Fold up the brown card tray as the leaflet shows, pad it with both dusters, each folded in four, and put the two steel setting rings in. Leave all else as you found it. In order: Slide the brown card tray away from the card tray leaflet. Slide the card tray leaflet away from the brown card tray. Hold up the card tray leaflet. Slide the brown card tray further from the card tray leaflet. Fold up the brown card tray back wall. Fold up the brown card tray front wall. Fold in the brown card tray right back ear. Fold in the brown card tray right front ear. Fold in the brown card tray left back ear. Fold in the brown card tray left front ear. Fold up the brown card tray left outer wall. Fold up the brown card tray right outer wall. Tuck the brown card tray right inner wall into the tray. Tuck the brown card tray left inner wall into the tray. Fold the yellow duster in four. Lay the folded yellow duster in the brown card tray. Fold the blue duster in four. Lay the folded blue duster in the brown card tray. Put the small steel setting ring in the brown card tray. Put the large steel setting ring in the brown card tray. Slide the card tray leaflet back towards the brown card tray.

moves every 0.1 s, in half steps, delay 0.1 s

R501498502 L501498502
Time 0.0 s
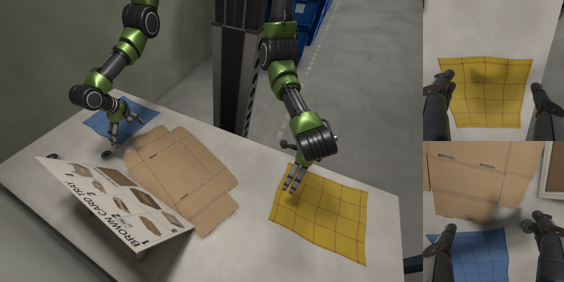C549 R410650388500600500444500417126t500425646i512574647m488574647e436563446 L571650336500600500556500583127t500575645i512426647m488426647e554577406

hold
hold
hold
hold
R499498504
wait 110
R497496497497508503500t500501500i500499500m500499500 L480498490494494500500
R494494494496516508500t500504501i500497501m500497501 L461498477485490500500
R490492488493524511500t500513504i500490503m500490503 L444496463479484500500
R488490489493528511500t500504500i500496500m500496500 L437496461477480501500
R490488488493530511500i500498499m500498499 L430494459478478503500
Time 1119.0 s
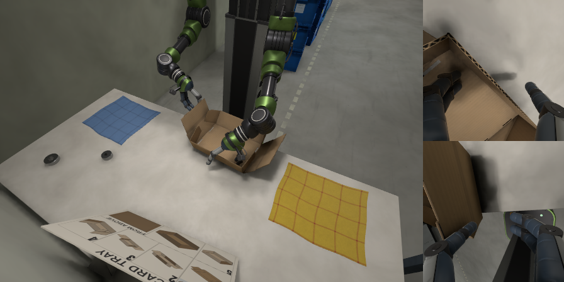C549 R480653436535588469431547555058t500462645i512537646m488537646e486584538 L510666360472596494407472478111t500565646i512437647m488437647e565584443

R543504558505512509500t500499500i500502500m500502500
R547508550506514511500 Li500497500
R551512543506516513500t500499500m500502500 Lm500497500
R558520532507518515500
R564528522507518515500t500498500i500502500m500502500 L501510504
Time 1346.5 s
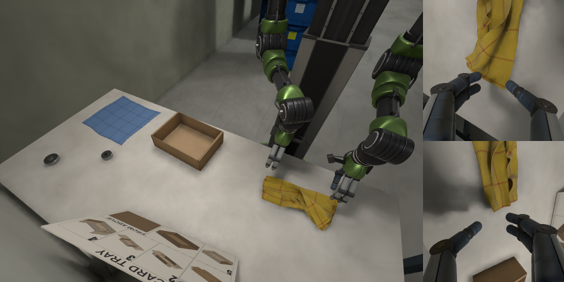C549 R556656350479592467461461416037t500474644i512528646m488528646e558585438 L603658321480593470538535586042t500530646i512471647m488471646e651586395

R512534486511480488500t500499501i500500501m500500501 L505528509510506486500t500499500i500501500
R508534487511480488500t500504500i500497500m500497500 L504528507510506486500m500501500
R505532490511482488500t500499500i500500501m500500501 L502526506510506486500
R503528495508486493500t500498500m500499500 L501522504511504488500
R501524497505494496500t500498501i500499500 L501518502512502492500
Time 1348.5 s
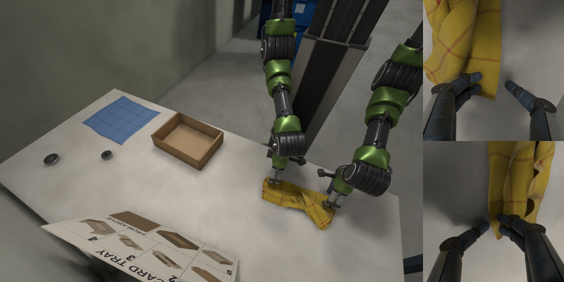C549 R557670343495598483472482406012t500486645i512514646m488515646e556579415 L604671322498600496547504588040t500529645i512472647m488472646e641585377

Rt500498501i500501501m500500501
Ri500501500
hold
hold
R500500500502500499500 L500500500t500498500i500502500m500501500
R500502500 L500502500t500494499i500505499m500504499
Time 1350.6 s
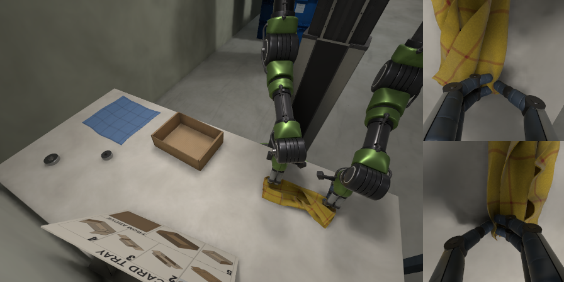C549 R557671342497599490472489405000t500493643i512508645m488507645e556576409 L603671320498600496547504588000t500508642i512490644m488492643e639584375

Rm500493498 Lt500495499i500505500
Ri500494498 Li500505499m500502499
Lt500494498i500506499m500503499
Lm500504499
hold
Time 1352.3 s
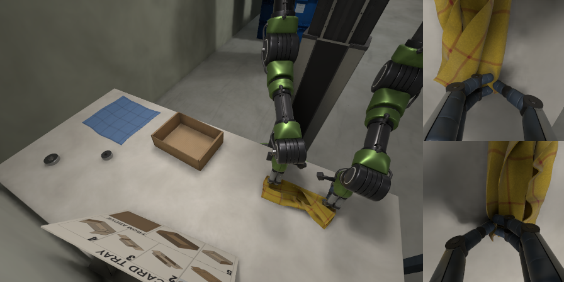C549 R557671342497599490472489405000t500494643i512507645m488506645e556576409 L603671319498600496547504588000t500507643i512492645m488493644e639584375

R499476504490508503500 L497476499487502506500
R499470504487510504500 L496470501486502509500
R502468506487512504500 L496466501484502509500
R502466506485512507500 L496464499482502510500
R501466504485512507500 L495464497482502510500
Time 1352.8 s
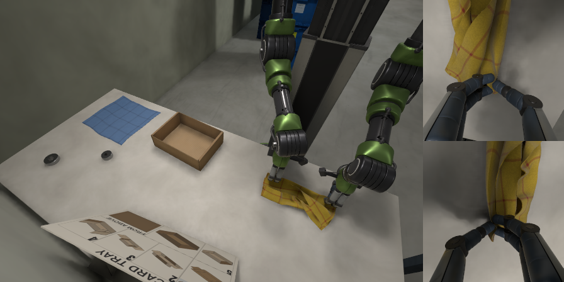C549 R557665342493598482466481408000t500494643i512507645m488506645e556580419 L602666319492599487548515586000t500507643i512493645m488493644e643586382

R499468504487512506500 L495466497482504510500
R499472504489510504500 L497470499486504509500
R499476504490508503500 L497474499488502508500
R501484502492506502500
L498490501
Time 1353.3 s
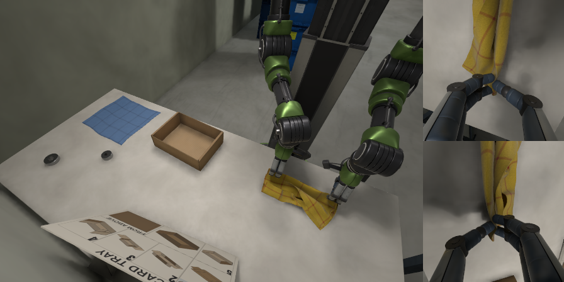C549 R557659342488596475460472413000t500494643i512507645m488506645e557582425 L601660318486596477549527583000t500507643i512493645m488493644e647586387

L501496502498500501500
L501498502
hold
hold
R486476502495502504500 L485478499495502504500
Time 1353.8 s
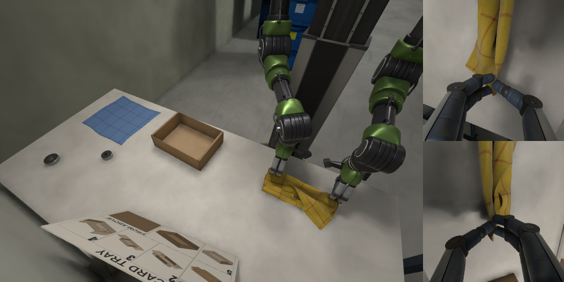C549 R557658342487596474459471414000t500494643i512507645m488506645e557583427 L601658317485596475548529583000t500507643i512493645m488493644e647586388

R471456503489506506500 L469456495489504506500
R461440502484508509500 L456440493484506509500
R459440503484508509500 L454438494484506509500
R459442503484508509500 L454442494485506511500
R458446501484508509500 L456446493485506511500
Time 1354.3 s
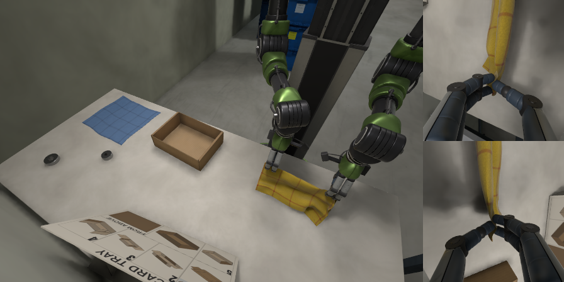C549 R549647342481592465457460419000t500494643i512507645m488506645e556584433 L592648315478592466549540577000t500506642i512494645m488493644e648586389

R460454500484508509500 L456452493485506511500
R458458499484508509500 L456458493485506511500
R458462499486508509500 L454462494488504508500
R458466499 L454466494492502507500
R457468497493504504500 L454468494493500504500
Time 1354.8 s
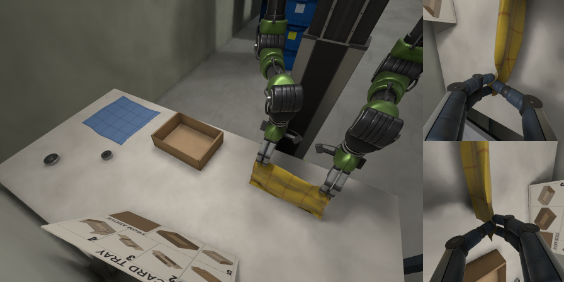C549 R540638341474586457455449427000t500494643i512507645m488506645e556585438 L582638313471586458549551571000t500506642i512494645m488493644e647586388

R457470497495504504500 L454470494495500504500
R457472497495504504500 L453470492495500504500
R457472497495504504500 L454472494495500504500
R457474497495502504500 L456474493495500504500
R457476497495502506500 L456476495495500504500
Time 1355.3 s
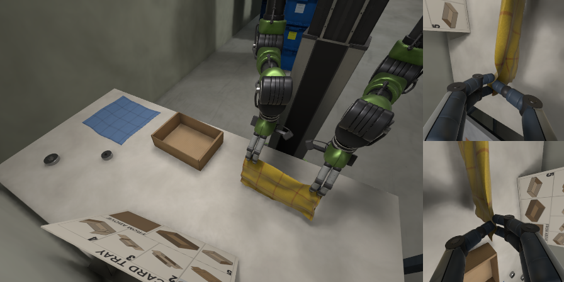C549 R530632340471584454454446430000t500494643i512507645m488506645e554585437 L572632311469584455547555569000t500506642i512494645m488493644e642586384

R455480497495502506500 L456480495495500504500
R456484495495504504500 L455482496495500504500
R456488495495504504500 L455486496495500504500
R459490496 L456488495
R470494499497502503500 L470494499497500503500
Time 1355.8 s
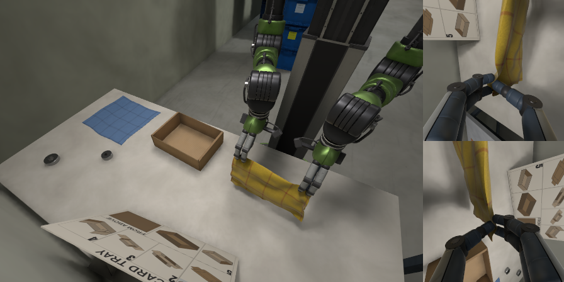C549 R521629338468582452454442432000t500494643i512507645m488506645e553585436 L563629309467581452546558567000t500506642i512494645m488493644e638585381

hold
hold
hold
L503498501
hold
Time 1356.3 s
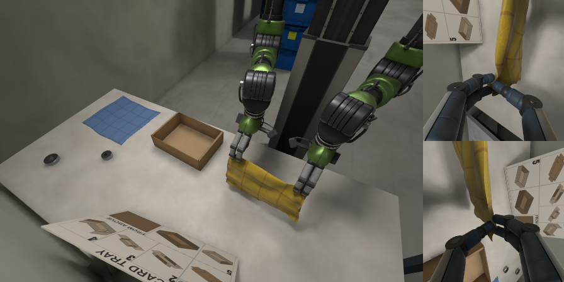C549 R518629338467581451454441433000t500494643i512507645m488506645e552585436 L560628309467581451545559567000t500506642i512494645m488493644e636585379

hold
R501500502 L501500502
R503510503 L503510503
R504522507 L504522507502500499500
R507530510501500497500 L508532512
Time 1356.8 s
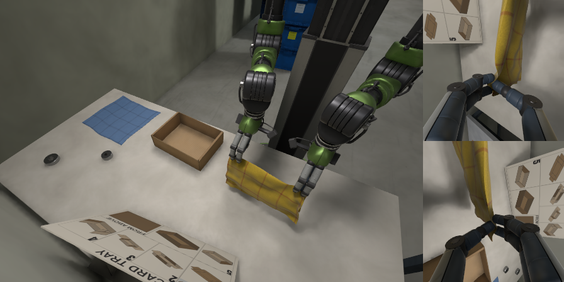C549 R518630338467581452454441433000t500494643i512507645m488506645e553585436 L560630309467581451545559567000t500506642i512494645m488493644e637585380

R509534514 L511536515
R512538519 L512538517502500499500
R514540523502500499500 L515540520
R519542526502500499500 L517542526501500497500
R522544529504500499500 L522544531503500497500
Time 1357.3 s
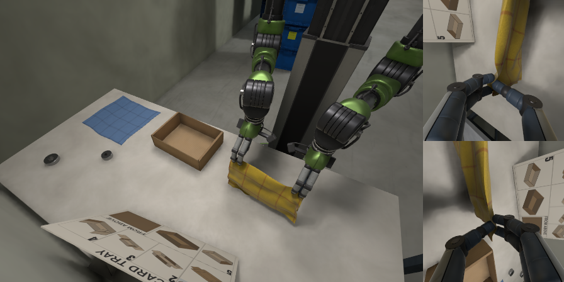C549 R521639342467582453454443433000t500494643i512507645m488506645e554585440 L563639313468582453546557568000t500506642i512494645m488493644e640585382

R526548536503500497500 L524546536
R530550541 L530550541504500499500
R531550545501498497500 L531550545504500499500
R532550549503498497500 L533550546
R532548549 L533548546503502497500
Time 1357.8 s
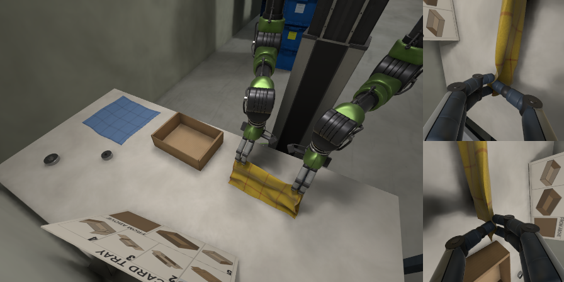C549 R527650351469583454453445431000t500494643i512507645m488506645e556586448 L569650321469583455547555569000t500506642i512494645m488493644e646586387

R533546546503500497500 L533546546
R533546546 L532544547503500497500
R531542545504500499500 L532544547504500499500
R531540545504500499500 L531540545504500499500
R528534542503500497500 L530536541504500499500
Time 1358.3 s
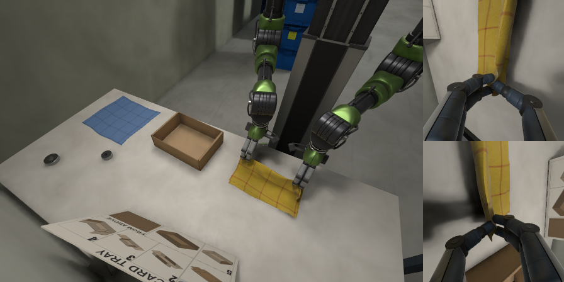C549 R533660360470585457452447430000t500494643i512507645m488506645e558586455 L575660331470585457548553570000t500506642i512494645m488493644e652586392

R527530538 L527530538
R523526533501500497500 L523526533
R522524531 L522522531501500497500
R519520527502500499500 L519520527
R519518527 L519518526
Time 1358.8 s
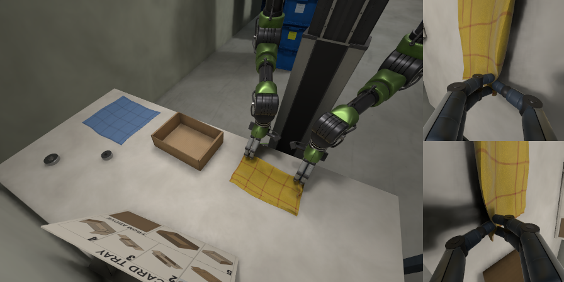C549 R538666368471586458452449429000t500494643i512507645m488506645e558586461 L580666339471586458548551571000t500506642i512494645m488493644e657585395

R516516524 L518516524502500499500
R515512520 L515512522
R512508517 L512508519
R509504514502500499500
R504502507 L504502507
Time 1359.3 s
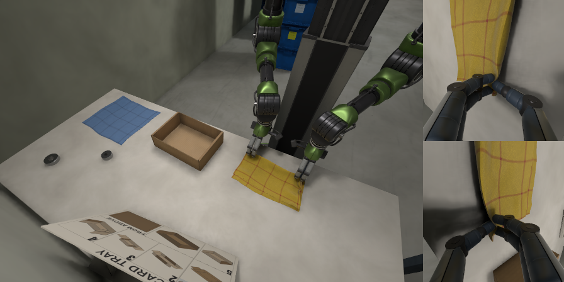C549 R541669372472586458451450429000t500494643i512507645m488506645e559585464 L583669343472586459549550572000t500506642i512494645m488493644e660585397

hold
hold
hold
R501498504 L503498503
R504496505t500504498i500497499m500497499 L504496505t500498499i500502499m500502499
R507494508501500497500t500496501i500504501m500504501 L507496508502500499500t500504502i500496501m500496501
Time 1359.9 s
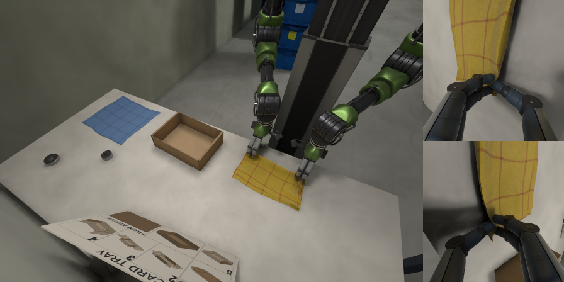C549 R541669372472587459451450428000t500494643i512507645m488506645e559585464 L583669343472587459549550572000t500506642i512494645m488493644e661585397

R507494510t500492502i500507501m500507501 L507494510t500510503i500491502m500492502
R508494512t500487502i500512501m500512501 L507494510501500497500t500513503i500488502m500488502
R508494512t500493502i500506501m500506501 L508492512501500497500t500508501i500493501m500493501
R511494515502500499500t500492501i500507501m500507501 L511492515t500507500i500494500m500493500
R514492519504500499500t500496500 L515494520504500499500t500504500i500496500m500496500
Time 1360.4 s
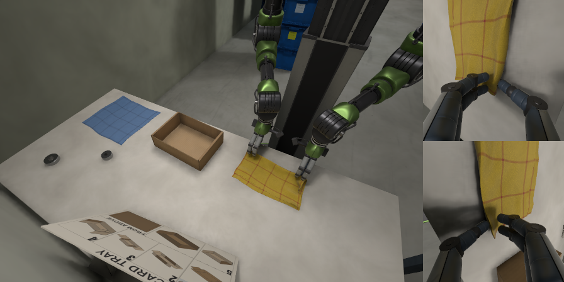C549 R543668374473587460451451428016t500483646i512516646m488516647e559585466 L585667345473587460549549572019t500518645i512483647m488483646e662584398

R516492524t500495500i500505500m500505500 L518494524t500504500i500496500m500496500
R519492526503500497500 L516492524504500499500t500504500i500495500m500496500
R516490524t500497500i500504500m500504500 L515490522503500497500
R514488519503500497500t500497500i500504500m500504500 L512488519t500504500i500496500m500496500
R509482514t500496500i500504500m500504500 L509480514
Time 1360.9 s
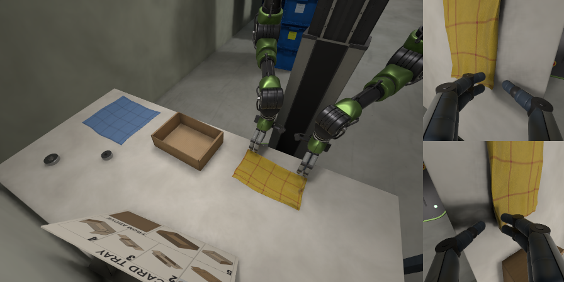C549 R546666379474589462450454427029t500477646i512522647m488522647e559584471 L588666350474589462550546573031t500524645i512477647m488477646e666584399

R507472508i500503500m500503500 L507472510t500503500i500497500m500496500
R504462507t500497500i500503500m500503500 L504462507
R504456505t500497500i500503500m500504500 L504456505t500503500i500496500m500497500
R501456504t500497500i500503500 L503456503i500497500
R501460502500502500500i500503500 L501460502502498499500t500502500m500498500
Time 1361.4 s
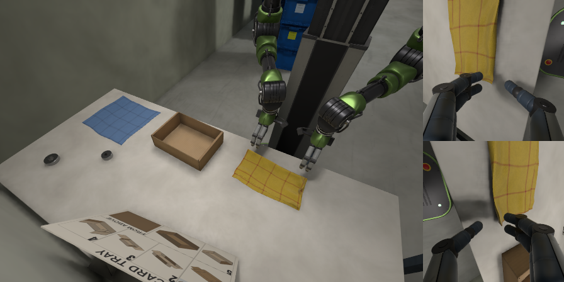C549 R547659381475589463450455426039t500472646i512527647m488527647e559583473 L589659352474589462550546574040t500529645i512472647m488473646e669583401

R499468498500514494500 L500470500505488503500
R498476492498526488500i500501500 L497476499511474507500
R493482483499536484500 L497482497514464510500
R486486477498540482500t500499500i500501500m500501500 L496484495514460510500t500501500i500499500m500499500
R482486470498540482500 L494486495514460510500
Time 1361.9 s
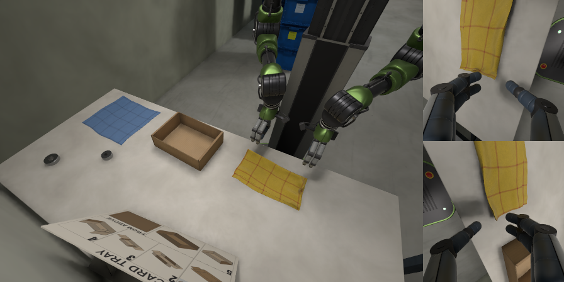C549 R547653380475590465439458433042t500470646i512529647m488529647e559584472 L589653352476590464539543581042t500530645i512471647m488471646e669583402

R481488466498540482500t500498500m500502500 L494488494516462510500t500502500i500498500m500499500
R479488460496540482500 L492490494516462512500t500501500i500499500
R477490461496540482500 L491490492516462512500
R477490459496540482500 L491492492514460510500
R477492459498540482500i500501500 L492492494514460510500t500501500i500499500m500499500
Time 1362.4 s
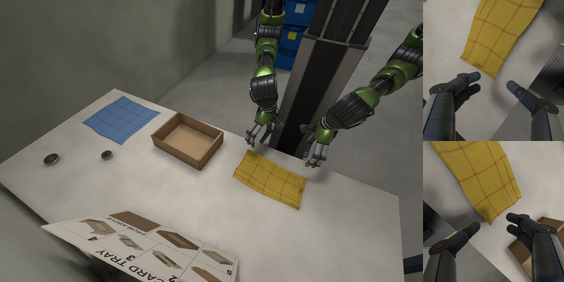C549 R542651371479594472414468459045t500468646i512530647m488530647e560585462 L588651350479592468507534594045t500531645i512470647m488470646e666583403

R479494460498540482500 L492494494514460510500
R480496462498540482500i500501500 L492496496516460510500
R482498464501540483500 L492498496515460508500
R485498465506542486500 L492498496514460506500
R487498466510542486500 L492500496516460503500
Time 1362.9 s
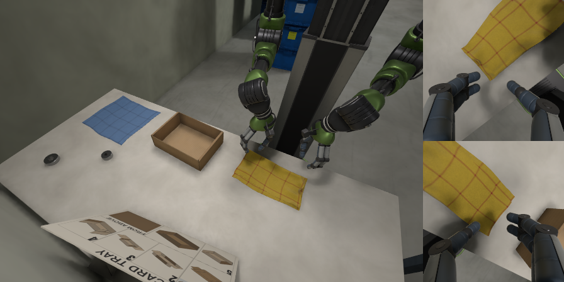C549 R538650363484596478403481488046t500468646i512531647m488531647e557586453 L586650349482594472475523594046t500532645i512469647m488469646e665583404

R487500466510542486500 L491500499515458501500
R487500466510542486500 L491500499515458501500
R489502466510542484500 L489500499515458501500
R492502467512542484500 L491502499516458503500
R492502467512542486500 L489504499516458503500
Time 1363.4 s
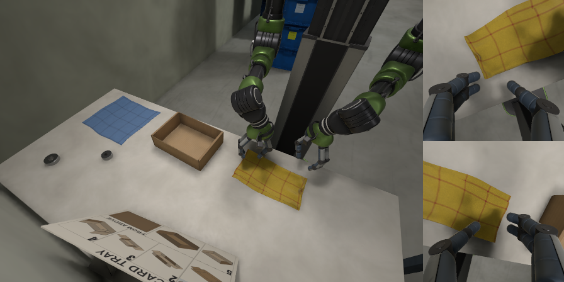C549 R535650356489599490402490515046t500468646i512531647m488531647e554586445 L584650348488597478449513585046t500532645i512469647m488469646e663584403

R492504467512542486500 L491506499515460501500
R491504465510544486500 L489506499515460501500
R494506466510544486500 L490506501515458501500
R494506468510540486500 L490506501513460502500
R497504478508528491500 L492504502509472501500
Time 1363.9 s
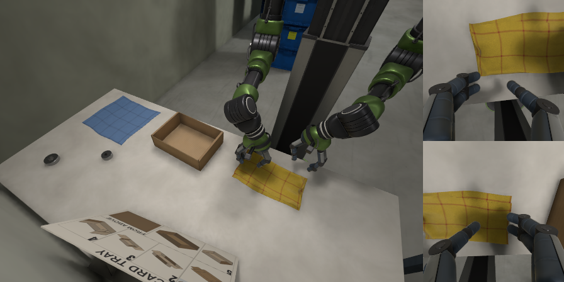C549 R534652347499600502413498549046t500468646i512531647m488531647e550584434 L581652348492599488423502563046t500532645i512469647m488469646e661584402

R499502490503514495500 L496502501
hold
R501500502
hold
R504500499t500499500i500501500m500501500 L501500502
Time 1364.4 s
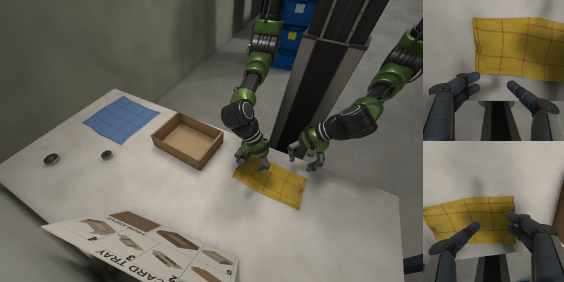C549 R533652345503600505417500556046t500468646i512531647m488531647e549584432 L581652348493599490417500556046t500532645i512469647m488469646e661584402

R517508486 L494504506
R531516471502500499500t500498500i500502500m500502500 L485508511
R540524462 L477510514498500501500
R542524460504500499500 L475512514
R539524465 L477512514498500501500
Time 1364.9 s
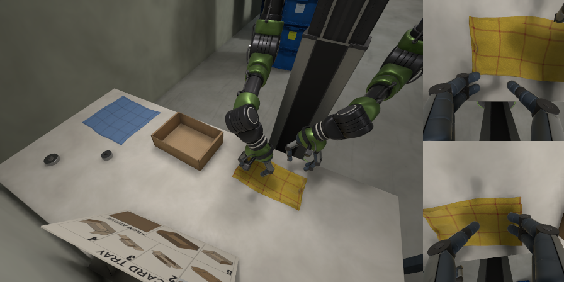C549 R538655340503600506417500556049t500466646i512532647m488532647e549582427 L578654349493599489417500556046t500532645i512469647m488469646e661584400

R536522468502500499500t500499500i500501500m500502500 L479510513498500501500i500501500
R531524473502500499500 L481510512t500499500
R526524477502500499500t500498500i500502500 L483510512498500501500
R520524483502500499500 L484510509
R512524490502500499500i500501500 L485508507497500499500
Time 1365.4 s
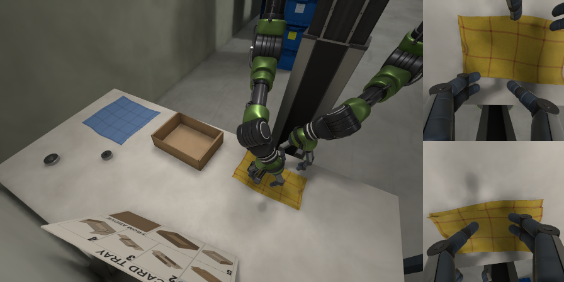C549 R546661334504600508417498556052t500465646i512534647m488534647e549580419 L573656351493599488417501556045t500532645i512470647m488469646e660585398

R507522496502500499500 L487508506
R502522499 L487508506
R501522502 L489508506
R501522502 L489508506
R501522502 L491508505
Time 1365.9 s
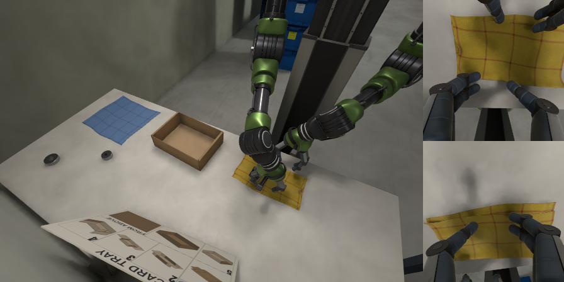C549 R547666333504599510417498556053t500464646i512534647m488534647e548578415 L570658352494599487417502556045t500531645i512470647m488469646e659585396

R501522502 L491506505
R501522502 L492506502
R501520504 L492506502
R501514502 L494506502
R501508504 L496506501
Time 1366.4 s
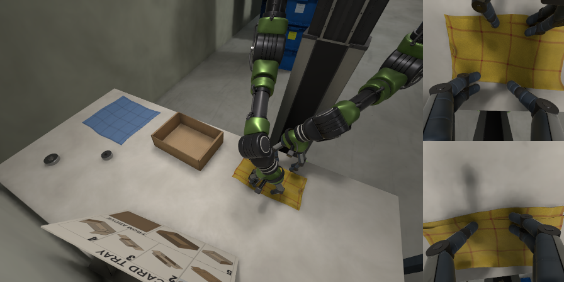C549 R547671333504599509417498556052t500465645i512534647m488534647e548577413 L568660353494599487417502556045t500531645i512470647m488469646e657585395

hold
hold
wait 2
R501508504m500499500
R503508501t500505499i500496499m500495499
R504508501t500510498i500492499m500492498
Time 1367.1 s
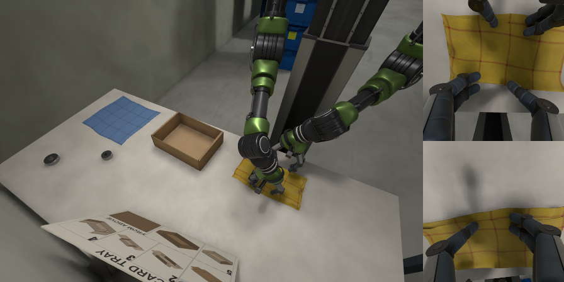C549 R547671333505600509417499556052t500465645i512535646m488534647e548577413 L568661353494599487417502556045t500531645i512470647m488469646e657585395

R506506500t500514497i500489498m500489498
R507506502t500512498i500490499m500491499
Rt500509498i500491499m500492499
R505504503t500507499i500492500m500493499
R505504503t500506500i500494500m500494499
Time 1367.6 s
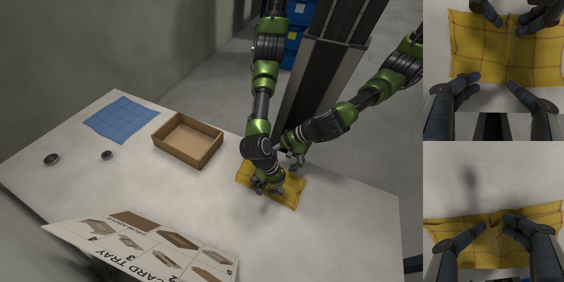C549 R548671332504599509417498556023t500481642i512522644m488520645e548577412 L568661352494599487417502556045t500531645i512470647m488469646e657585395

R506502500i500495500m500495499
R506502500t500503500i500496500m500496500
R506502500t500501501i500498501
R504502501t500501501i500498501
R504502501
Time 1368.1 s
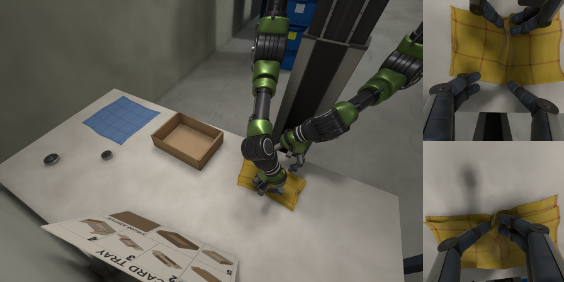C549 R549671331504599509417498556011t500487642i512516644m488515644e548576411 L568661352494599487417502556045t500531645i512470647m488469646e657585395

R506504500t500501500i500498500m500498500
R506504500t500503500i500496500m500496500
R506504500t500504499m500495499
R506502500t500504499i500495500m500494499
R506502500t500505498i500495499m500494498
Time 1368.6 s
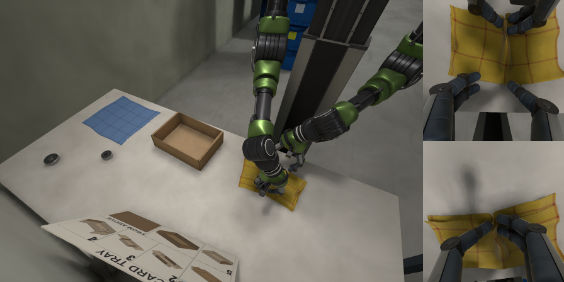C549 R550671331504599509417498556005t500490642i512513644m488512645e549576411 L568661353494599487417502556045t500531645i512470647m488469646e657585395

R506502500t500505499i500495499
R506502500m500495499
R506502500
R506502500t500505498i500495499
R506504500m500494498
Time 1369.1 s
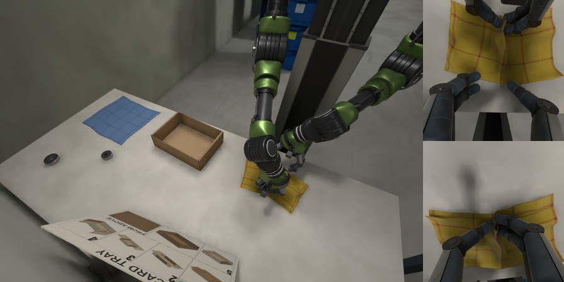C549 R551671330504599509417498556002t500492642i512511644m488510645e549576410 L568661352494599487417502556045t500531645i512470647m488469646e657585395

R506504500
hold
hold
hold
R501500502503500497500 L494506502t500501500i500499500
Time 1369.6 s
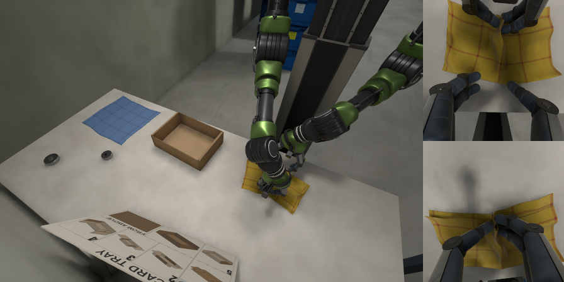C549 R552671329504599509417498556002t500492642i512510644m488510645e549575409 L568661353494599487417502556045t500531645i512470647m488469646e657585395

R501498502506500494500 L489512504498500501500t500502500i500498500m500498500
R499496503508500491500 L485518505
R499496503508500491500 L484518503496500501500t500502500i500498500m500498500
R499496503508500491500m500494498 L487518504i500498500
R499494503508500493500t500506498i500496499 L491518505
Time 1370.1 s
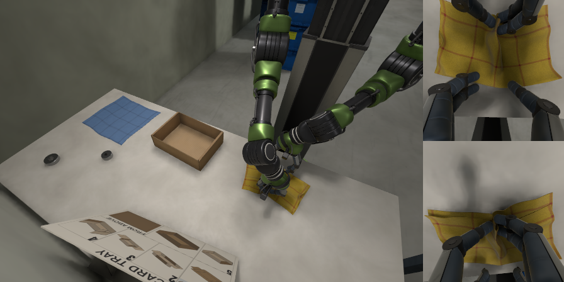C549 R552671329509599514417499556001t500492642i512509644m488510645e547573405 L565664353494599486417503556049t500534645i512468647m488468646e655586393

L495520504497500499500t500501500
R501496504503500497500m500494498 L496520501
Ri500496499m500493498 L496520501
L499520503
L499522503
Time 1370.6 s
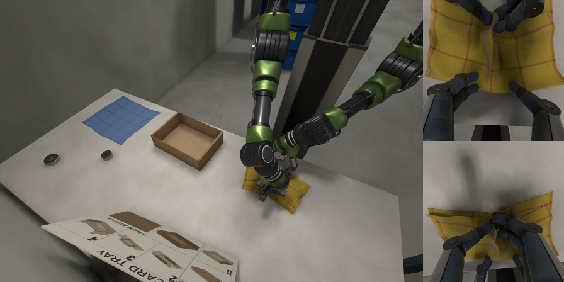C549 R552671330511598517417500556001t500492643i512509645m488510645e546571403 L564669353494599485417504556051t500534645i512467647m488467646e653586392

Rt500507497i500495498 L501520502
L501514502
hold
hold
Lm500500501
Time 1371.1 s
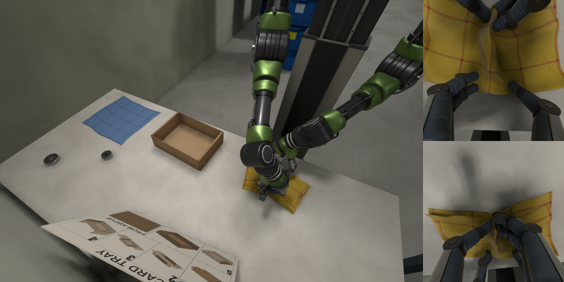C549 R552670330511598517417500556000t500492643i512509645m488510645e546571402 L564671353494599485417503556050t500534645i512467647m488467646e652586391

Lt500501501
hold
Lt500502501
Lt500500501
L503508501t500495499i500504499m500504499
Lt500490498i500508499m500508499
Lt500487497i500510498m500510498
Lt500489498i500509499m500510499
hold
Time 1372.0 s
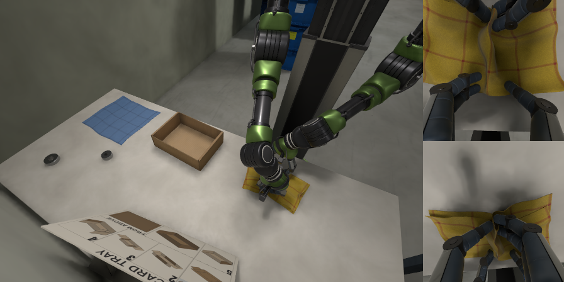C549 R551670330511598517417500556000t500492643i512509645m488510645e546571402 L564671353494599485417504556036t500525644i512473646m488472645e652586391

L501504504t500498500m500504501
Lt500501501
Li500500501m500500502
Lt500504502i500497501m500498502
Lt500507502i500495501m500496502
Lt500507502i500495501m500495502
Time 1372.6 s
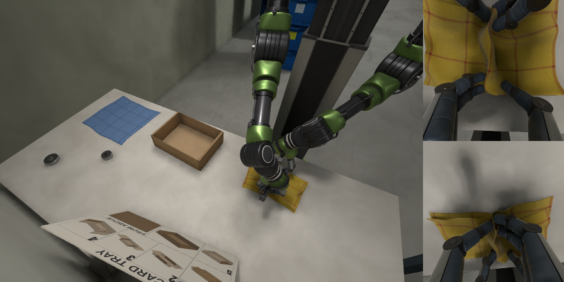C549 R552670330511598517417500556000t500492643i512509645m488510645e546571403 L564671353494599485417504556028t500522644i512477646m488477645e652586391

Lt500508502m500495502
Lt500507502m500494502
Lt500505501i500501500m500496502
L501506502t500504501
L501506504500500500500t500499500m500499501
Lt500493499i500505499m500504500
Lt500488497i500508498m500508499
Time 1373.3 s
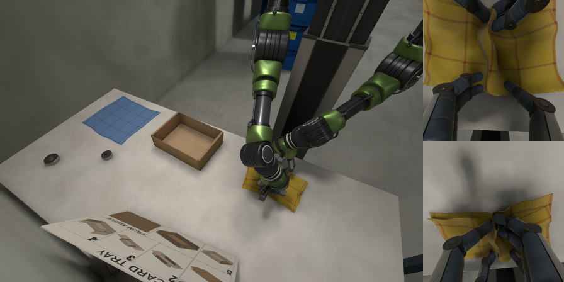C549 R552670330511598517417500556000t500492643i512509645m488510645e546571402 L563671353494599485417503556034t500525645i512475646m488476646e652586391

Lt500488496i500509497m500510498
L501506502t500490497i500508498m500509498
Li500506499m500506499
Lt500498501i500503501m500503501
L501502504t500501502i500500501m500500502
